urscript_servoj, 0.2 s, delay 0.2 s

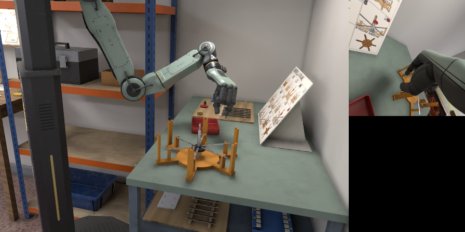R joints 18 16 105 -50 -106 43, 491 -304 134, -23 -17 -96, 6 -99 16, 16, tips 19 32 149, 20 81 150, 8 53 90, -13 49 79. Torso joints 699. Base. Camera -207 -1142 470, 47 82 -32, 87 -49 3
servoj([0.3206, 0.2871, 1.8322, -0.8744, -1.8529, 0.7514])
rq_move(220)
set_thumb([0.019, 0.032, 0.149])
set_index([0.020, 0.081, 0.150])
set_middle([0.008, 0.053, 0.090])
set_ring([-0.013, 0.049, 0.079])
set_torso([0.699])
set_base([0.000, 0.000, 0.0000])

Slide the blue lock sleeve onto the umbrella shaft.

servoj([0.1548, 0.2333, 1.9241, -0.6934, -1.7259, 0.7953])
set_thumb([0.020, 0.032, 0.149])
set_index([0.020, 0.080, 0.150])
set_middle([0.008, 0.052, 0.090])
set_ring([-0.013, 0.048, 0.079])
set_base([0.000, 0.000, 0.0003])
